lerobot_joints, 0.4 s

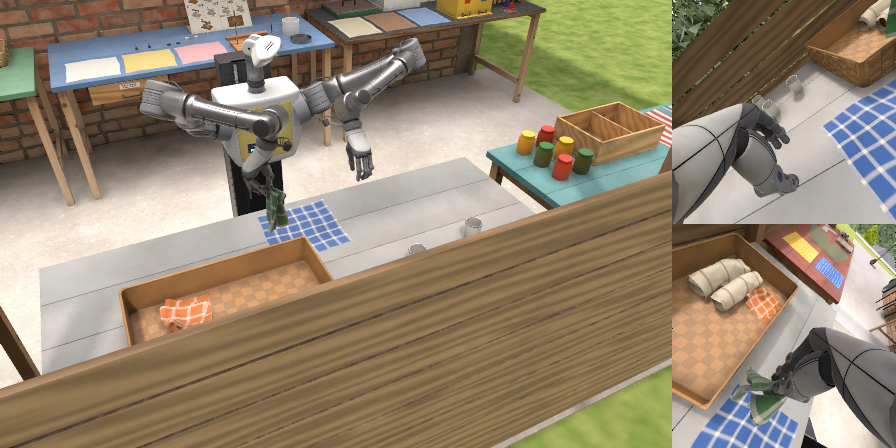R joints 123 54 -105 89 -67 99 -40, 565 -147 267, 0 28 -96, 0 -96 -28, 0, tips 17 41 135, 26 53 135, 6 54 136, -11 51 131. L joints 118 83 -99 133 -101 67 -102, 471 213 186, 0 0 -100, -100 -1 0, 49, tips 13 -18 134, 25 -84 136, 7 -84 135, -11 -84 131. Torso joints 565. Base. Camera 1848 -509 1188, -71 33 -62, 42 91 0
{"right_j1.pos": 123.1, "right_j2.pos": 54.3, "right_j3.pos": -104.6, "right_j4.pos": 89.2, "right_j5.pos": -66.5, "right_j6.pos": 99.4, "right_j7.pos": -40.3, "right_grip.pos": 0, "right_thumb_x.pos": 16.9, "right_thumb_y.pos": 41.2, "right_thumb_z.pos": 135.4, "right_index_x.pos": 26.0, "right_index_y.pos": 53.0, "right_index_z.pos": 135.4, "right_middle_x.pos": 5.8, "right_middle_y.pos": 53.8, "right_middle_z.pos": 135.6, "right_ring_x.pos": -11.1, "right_ring_y.pos": 51.2, "right_ring_z.pos": 131.5, "left_j1.pos": 118.0, "left_j2.pos": 83.4, "left_j3.pos": -99.2, "left_j4.pos": 133.2, "left_j5.pos": -100.7, "left_j6.pos": 67.3, "left_j7.pos": -101.8, "left_grip.pos": 48, "left_thumb_x.pos": 13.3, "left_thumb_y.pos": -18.3, "left_thumb_z.pos": 134.1, "left_index_x.pos": 24.9, "left_index_y.pos": -83.7, "left_index_z.pos": 135.6, "left_middle_x.pos": 6.5, "left_middle_y.pos": -84.0, "left_middle_z.pos": 135.3, "left_ring_x.pos": -11.4, "left_ring_y.pos": -84.3, "left_ring_z.pos": 131.2, "t1.pos": 565.3, "forward.pos": 0.0, "left.pos": 0.0, "turn_left.pos": 0.0}

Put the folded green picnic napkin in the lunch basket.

{"right_j1.pos": 120.1, "right_j2.pos": 52.5, "right_j3.pos": -106.0, "right_j4.pos": 77.6, "right_j5.pos": -67.8, "right_j6.pos": 97.9, "right_j7.pos": -50.0, "right_grip.pos": 0, "right_thumb_x.pos": 21.6, "right_thumb_y.pos": 80.7, "right_thumb_z.pos": 115.7, "right_index_x.pos": 19.2, "right_index_y.pos": 32.6, "right_index_z.pos": 125.5, "right_middle_x.pos": 5.4, "right_middle_y.pos": 42.9, "right_middle_z.pos": 129.9, "right_ring_x.pos": -11.1, "right_ring_y.pos": 51.1, "right_ring_z.pos": 131.5, "left_j1.pos": 118.2, "left_j2.pos": 79.8, "left_j3.pos": -98.3, "left_j4.pos": 131.7, "left_j5.pos": -100.4, "left_j6.pos": 67.9, "left_j7.pos": -99.6, "left_grip.pos": 48, "left_thumb_x.pos": 13.4, "left_thumb_y.pos": -18.3, "left_thumb_z.pos": 134.1, "left_index_x.pos": 24.8, "left_index_y.pos": -84.0, "left_index_z.pos": 135.6, "left_middle_x.pos": 6.5, "left_middle_y.pos": -83.2, "left_middle_z.pos": 135.3, "left_ring_x.pos": -11.4, "left_ring_y.pos": -84.4, "left_ring_z.pos": 131.2, "t1.pos": 565.7, "forward.pos": -0.1, "left.pos": 0.0, "turn_left.pos": 0.0}
